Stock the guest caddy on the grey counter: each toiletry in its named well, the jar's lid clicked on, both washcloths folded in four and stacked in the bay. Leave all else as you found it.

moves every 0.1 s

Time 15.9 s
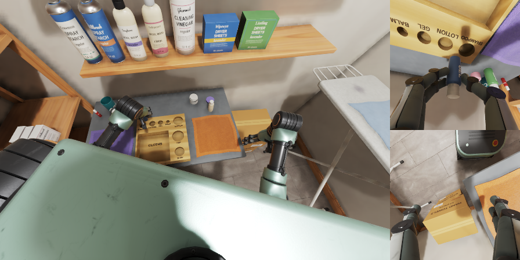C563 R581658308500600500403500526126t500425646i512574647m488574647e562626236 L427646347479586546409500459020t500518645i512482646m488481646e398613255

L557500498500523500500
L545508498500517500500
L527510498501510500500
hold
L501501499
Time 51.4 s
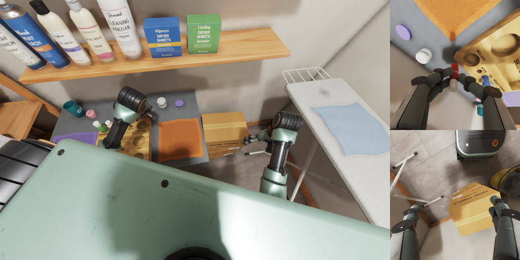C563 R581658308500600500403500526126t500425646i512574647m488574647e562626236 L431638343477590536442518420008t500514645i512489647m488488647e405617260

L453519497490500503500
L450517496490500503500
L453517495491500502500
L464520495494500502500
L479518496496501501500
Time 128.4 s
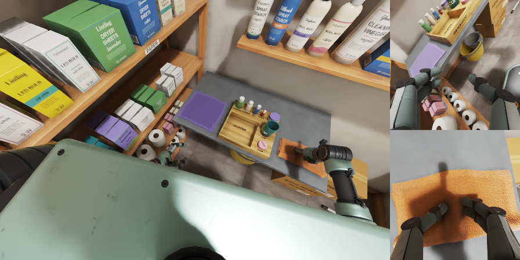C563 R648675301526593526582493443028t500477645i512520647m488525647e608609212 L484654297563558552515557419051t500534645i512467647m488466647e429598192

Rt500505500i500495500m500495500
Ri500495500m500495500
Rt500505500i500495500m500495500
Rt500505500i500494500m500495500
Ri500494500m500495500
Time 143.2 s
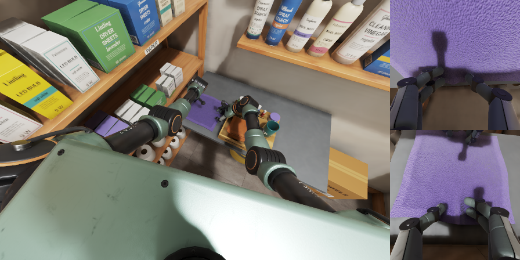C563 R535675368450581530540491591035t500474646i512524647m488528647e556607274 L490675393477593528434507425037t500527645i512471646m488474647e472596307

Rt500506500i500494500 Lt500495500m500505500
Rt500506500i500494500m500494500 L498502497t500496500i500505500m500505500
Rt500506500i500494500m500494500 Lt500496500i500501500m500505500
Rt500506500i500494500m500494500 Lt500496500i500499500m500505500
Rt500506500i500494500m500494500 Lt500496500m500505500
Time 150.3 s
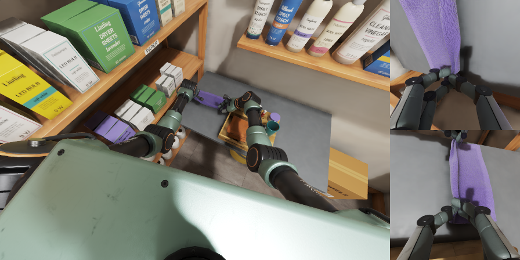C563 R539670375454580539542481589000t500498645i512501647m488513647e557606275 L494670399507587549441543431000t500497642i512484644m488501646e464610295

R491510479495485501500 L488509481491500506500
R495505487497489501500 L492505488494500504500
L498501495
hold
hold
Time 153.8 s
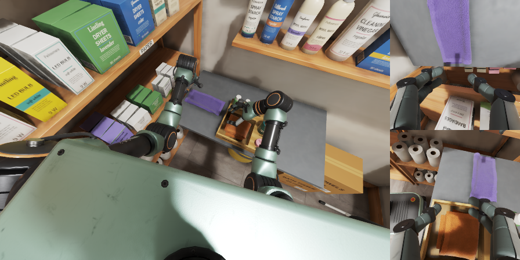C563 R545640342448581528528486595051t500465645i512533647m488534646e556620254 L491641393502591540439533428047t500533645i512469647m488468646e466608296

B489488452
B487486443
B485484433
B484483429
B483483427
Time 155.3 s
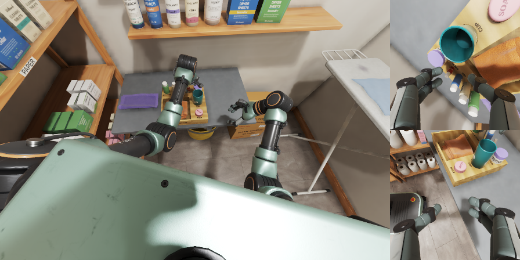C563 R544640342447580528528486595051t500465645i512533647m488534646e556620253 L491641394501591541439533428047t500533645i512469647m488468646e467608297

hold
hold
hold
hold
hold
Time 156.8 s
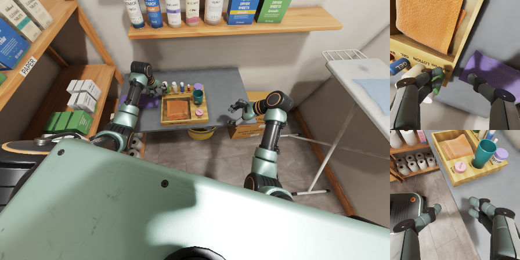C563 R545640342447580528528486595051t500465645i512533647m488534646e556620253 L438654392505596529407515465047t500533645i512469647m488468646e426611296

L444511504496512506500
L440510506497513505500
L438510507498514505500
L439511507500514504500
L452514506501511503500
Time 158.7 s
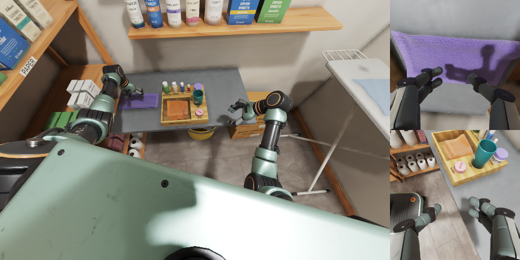C563 R545640342448580528528486595051t500465645i512533647m488534646e556620253 L400665397503597524400505493047t500533645i512469647m488468646e411598304

L505516500500501500500
L504518500
L502515499
L500513498
L500511498
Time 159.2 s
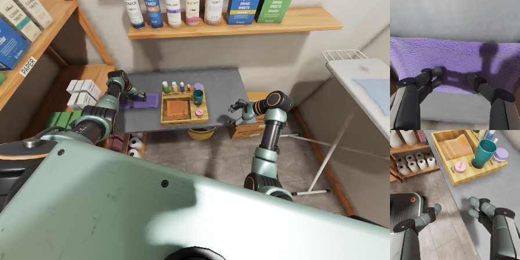C563 R545640342448581528528486595051t500465645i512533647m488534646e556620253 L401674397503597524400505494047t500533645i512469647m488468646e415597307

L501506499
hold
Li500499500
hold
L501502498t500496500i500504500m500504500
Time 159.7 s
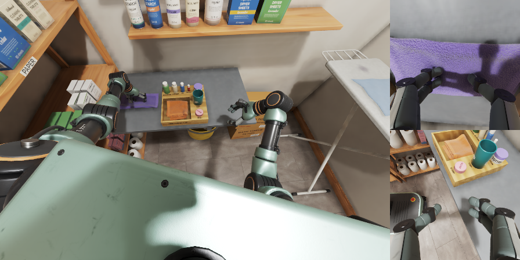C563 R545640342447580528528486595051t500465645i512533647m488534646e556620253 L401675398503597524400505494047t500533645i512469646m488468646e416596309

Lm500505500
Lt500496500
L501502497500500500500t500496500i500504500m500505500
Lt500496500i500504500m500505500
L500502497t500496500i500504500
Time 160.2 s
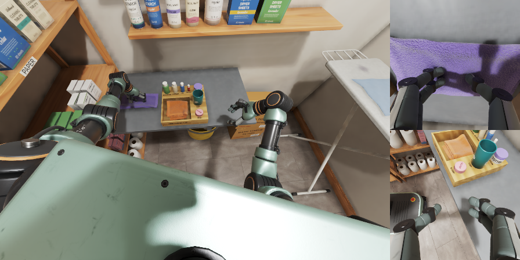C563 R545640342447580528528486595051t500465645i512533647m488534646e556620253 L401675398503597525400505494038t500528645i512472646m488475646e416596308

Lt500496500i500504500m500505500
Lt500496500m500505500
Lt500496500i500504500
Lt500496500i500499500m500505500
Lt500496500m500505500
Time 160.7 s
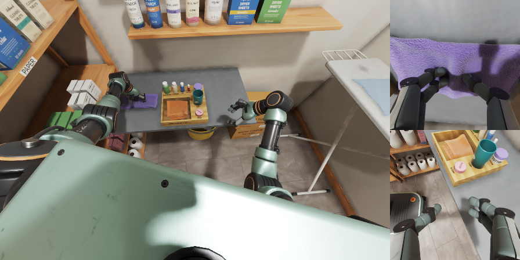C563 R545640342448580528528486595051t500465645i512533647m488534646e556620253 L401675398503597525400505494028t500523645i512475646m488482646e416596308

Lt500496500
Lt500496500i500499501m500505500
Lt500496500i500498501m500505500
Lt500496501m500505500
Lt500496501m500505500
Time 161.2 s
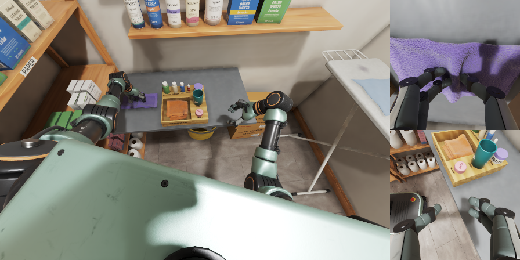C563 R545640342448580528528486595051t500465645i512533647m488534646e556620253 L401675398503597525400505494020t500518646i512474646m488487647e416596308

Lt500496500m500506500
Lt500494500m500506500
Lt500494499m500507499
Lt500499500m500508499
Lt500494498i500503500m500508497
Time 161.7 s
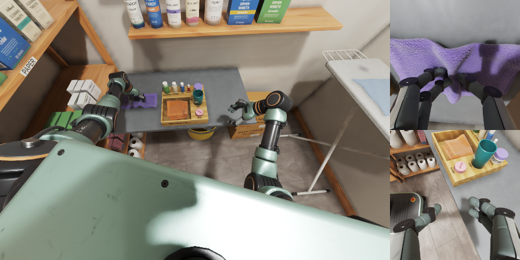C563 R545640342448580528528486595051t500465645i512533647m488534646e556620253 L401675398503597525400505494017t500515646i512474646m488489649e416596308

Lt500486494i500509498m500514494
Lt500478489i500515496m500519490
Lt500478489i500515496m500520490
L500499498m500519491
L500485498
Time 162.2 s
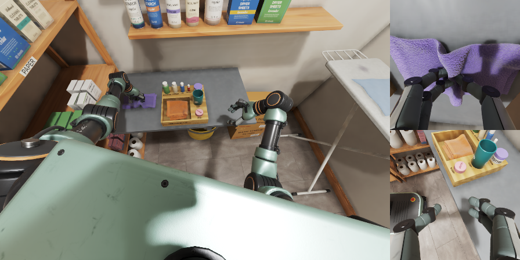C563 R545640342448580528528486595051t500465645i512533647m488534646e556620253 L401674398503597524400505494004t500508644i512484644m488492647e416596308

L500469497
L500456498t500483491
L501453497i500507498m500520491
L505453495
L508455492
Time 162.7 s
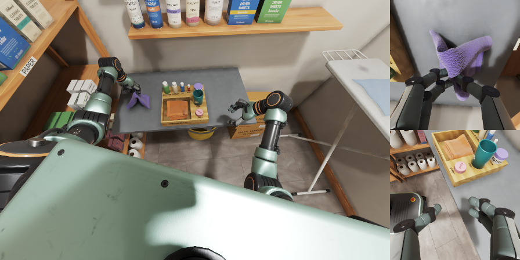C563 R545640342447580528528486595051t500465645i512533647m488534646e556620253 L403652396503597525400505494003t500509644i512485644m488492647e409598303

L512461488t500482491
L514471485i500507497
L510484489
Li500508497
L501498499
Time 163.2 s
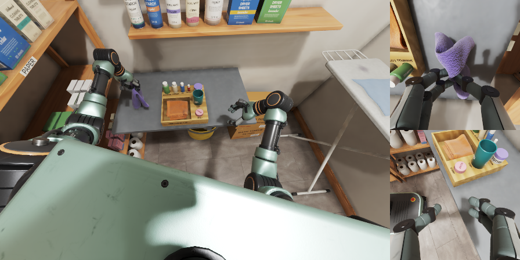C563 R545640342448580528528486595051t500465645i512533647m488534646e556620253 L407642392503597524400505494003t500508644i512485644m488491648e404598299

Lm500521490
hold
hold
hold
hold
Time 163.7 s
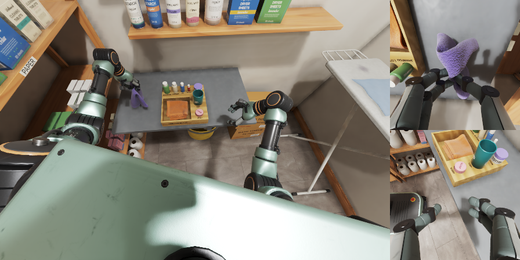C563 R545640342448580528528486595051t500465645i512533647m488534646e556620253 L407642392503597524400505494003t500508644i512485644m488491648e404598299

hold
hold
hold
hold
L511499483500499501500
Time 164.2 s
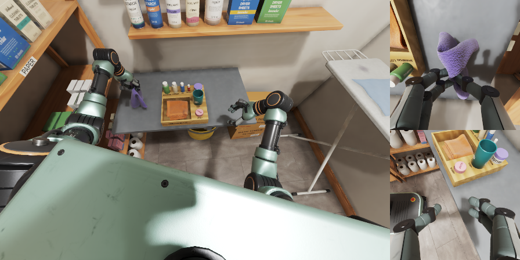C563 R545640342448581528528486595051t500465645i512533647m488534646e556620253 L407642391503597524400505494003t500508644i512485644m488491648e404598299

L523500466500498502500
L531502457500498503500
L536502459500498503500
L539504469
L539504482
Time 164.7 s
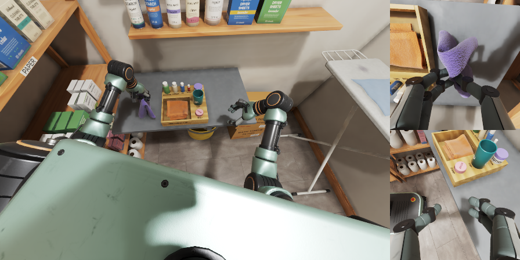C563 R545640342448580528528486595051t500465645i512533647m488534646e556620254 L425644373498597525400500491003t500508644i512485644m488492648e404608286

L539504492
L538504499
L537504502
L537504502
L537505503
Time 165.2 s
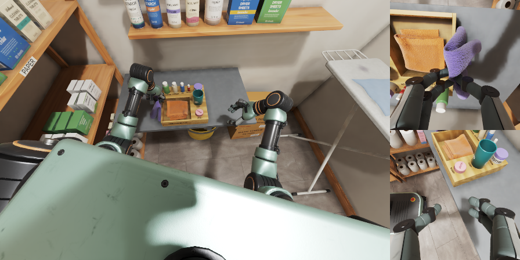C563 R545640342448581528528486595051t500465645i512533647m488534646e556620253 L446647373498597524400501491003t500508644i512485644m488492648e424616286

L537506503
L537508502
L536510502
L535512502
L534513502
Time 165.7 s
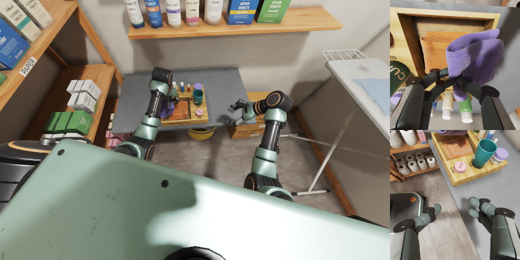C563 R545640342448580528528486595051t500465645i512533647m488534646e556620253 L465653375498597524400501491003t500508644i512485644m488492648e445618287

L533515502499500500500
L533515502497500500500
L531516502493500500500
L525514503490500499500
L515508502493500499500
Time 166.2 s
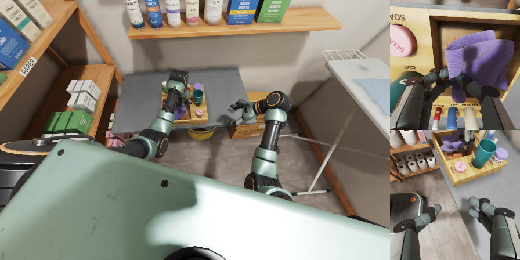C563 R544640342448580528528486595051t500465645i512533647m488534646e556620253 L480661377499599513400500491003t500508644i512485644m488492648e458614292

hold
hold
hold
hold
hold
L499501499
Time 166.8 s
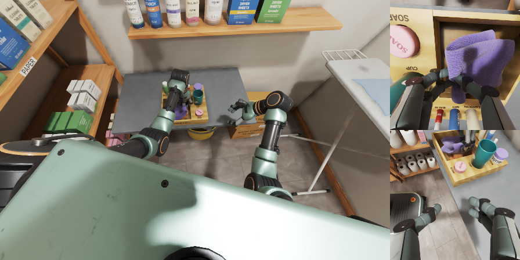C563 R545640342447580528528486595051t500465645i512533647m488534646e556620253 L481661377499599512400500491003t500508644i512485644m488492648e459613293

L499501499
L499500499
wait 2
Rt500496500i500505500m500504500 Lm500520491
R501498498 L500498499t500493496i500500499m500509495
Rt500496500m500504500 L499497499t500514501i500487502m500487499
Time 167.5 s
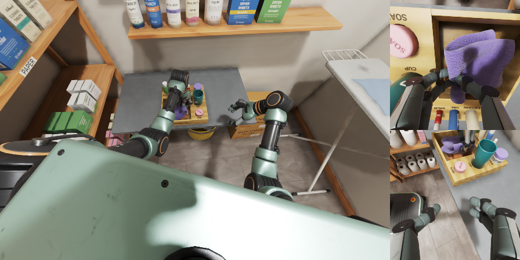C563 R545640342447580528528486595056t500463645i512536647m488536646e556620253 L481662377499599512400500491003t500509644i512485644m488491648e459613293

R502497497 L499495498t500529501i500478502m500477499
R507489492501501501500 L497486496501500500500t500531501i500479502m500473499
R514481485502501503500 L493476493503500500500m500478500
R524474476502501503500 L483470484506500501500t500508500i500494500m500488500
R531472469502502503500 L474470475509499502500i500498500m500495500
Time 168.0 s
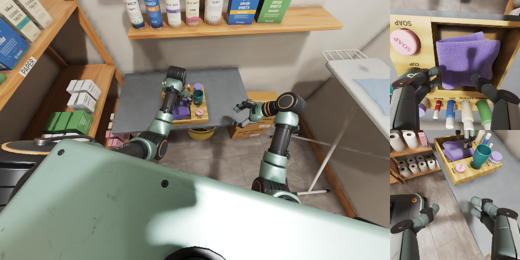C563 R549635337446579530530485594060t500461645i512538647m488538646e565622248 L478655375499599516400500491059t500539645i512463646m488465647e457616289

R534467465501501501500 L467469471512499501500
R535463464499499498500 L465467470513499501500
R530467471498498497500 L470472475510500501500
R524475479497498498500 L476479482507501501500
R514485488498498499500 L485488490504501501500
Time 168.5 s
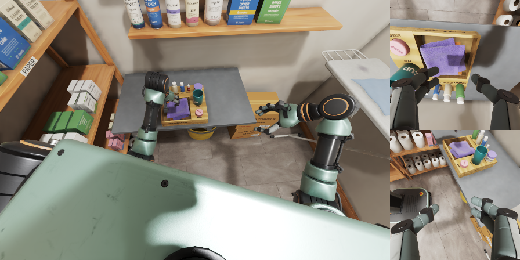C563 R568617321447580529529485595060t500461645i512538647m488538646e594616240 L461638361497593536400500491061t500539645i512462646m488462647e443624274

L494495497
hold
hold
L500499499
hold
hold
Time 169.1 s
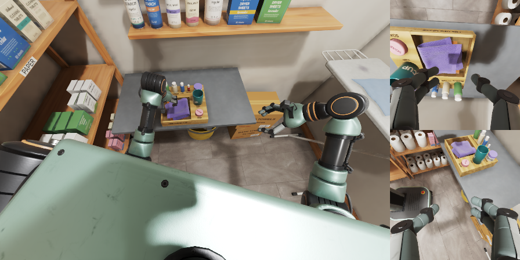C563 R569615319447580528528485595060t500461645i512538647m488538646e596615239 L459637360496593537400500491061t500539645i512462646m488462647e442624273

R499500499 L500499498
hold
hold
hold
hold
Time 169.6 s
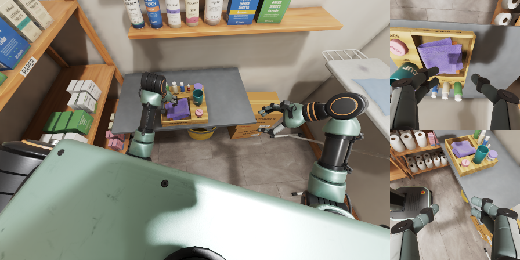C563 R569616319447580528528485595060t500461645i512538647m488538646e596615239 L460637360496593537400500491061t500539645i512462646m488462647e442624273

hold
hold
hold
hold
hold
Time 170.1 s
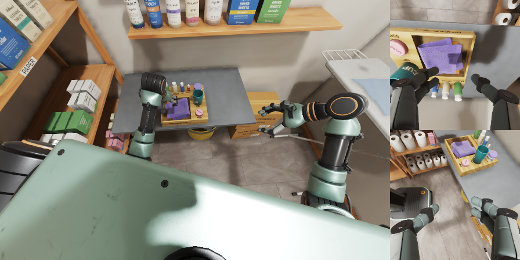C563 R569616319447580528528486595060t500461645i512538647m488538646e596615239 L460637360496593537400500491061t500539645i512462646m488462647e442624273

done
